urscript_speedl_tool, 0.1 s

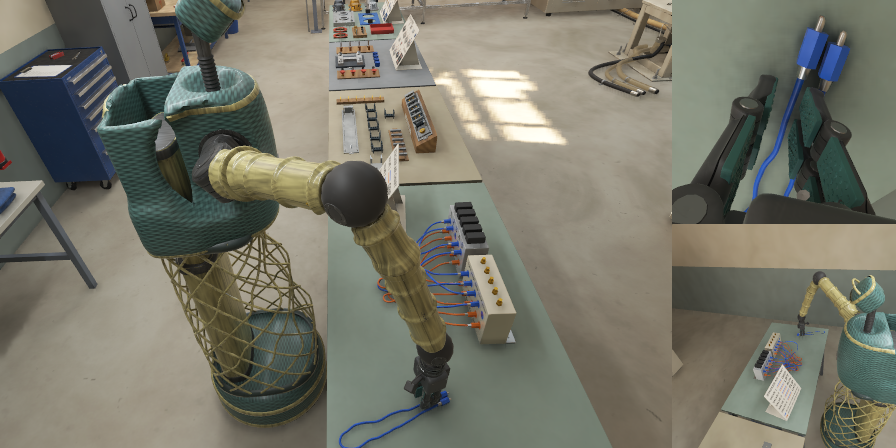R 193 1112 571, 0 100 -1, 35 -1 -94, 22. Base. Camera 1141, -3 65 76, 100 5 0

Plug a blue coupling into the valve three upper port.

speedl(in_tool([-0.003, -0.001, 0.011, 0.00, 0.00, 0.00]), a=5)
rq_move(205)
set_base([0.000, 0.000, 0.00])
